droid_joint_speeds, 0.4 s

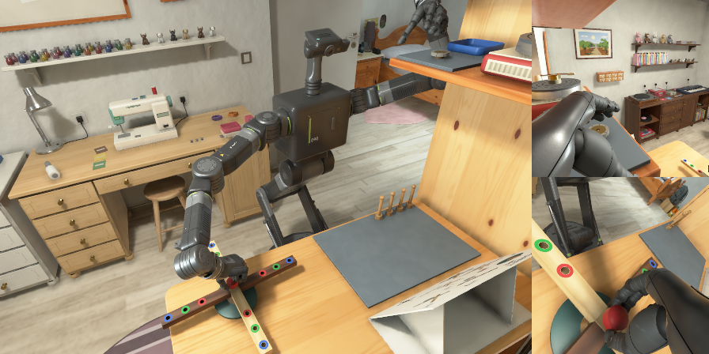R joints 80 67 -88 42 122 -105 -130, 386 -563 90, 0 0 -100, -29 96 0, 26, tips 15 25 124, 24 66 126, 6 65 125, -10 43 56, -22 42 51. L joints 118 43 -35 100 98 -85 66, 333 113 680, 14 -74 -65, -88 21 -43, 96, tips 15 12 123, 21 -106 124, 4 -106 125, -13 -107 122, -28 -104 102. Torso joints 290. Base. Camera 968 -710 848, -75 37 -55, 48 88 -7

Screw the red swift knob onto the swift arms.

[-0.02, 0.00, 0.00, 0.00, 0.00, 0.01, -0.01, 0.88, 0.000, 0.000, 0.000, 0.000, 0.000, 0.000, 0.000, 0.000, 0.000, 0.000, 0.000, 0.000, 0.000, 0.000, 0.000, 0.00, 0.00, 0.00, 0.00, 0.00, 0.00, 0.00, 0.00, 0.000, 0.000, 0.000, 0.000, 0.000, 0.000, 0.000, 0.000, 0.000, 0.000, 0.000, 0.000, 0.000, 0.000, 0.000, 0.000, 0.000, 0.000, 0.000]
